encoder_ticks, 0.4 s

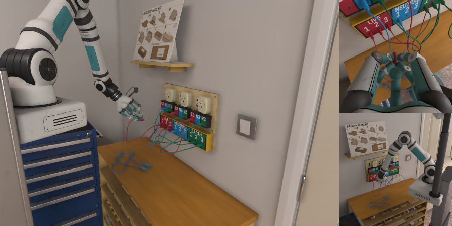R joints -23 37 120 97 -40 113, 582 45 267, 46 -50 -73, -81 11 -58, 16, tips 0 -18 147, 17 -5 147, 4 9 145, 12 -17 93, -10 -1 144. Torso joints 942. Camera -250 -697 593, 81 53 -26, 55 -84 2
1791,2467,3409,3157,1591,3334,16,0,-18,147,17,-5,147,4,9,145,12,-17,93,-10,-1,144,942

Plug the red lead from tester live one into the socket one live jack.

1840,2424,3413,2865,1632,3322,13,0,-18,147,17,-5,147,-3,3,140,13,-17,93,-3,4,139,942
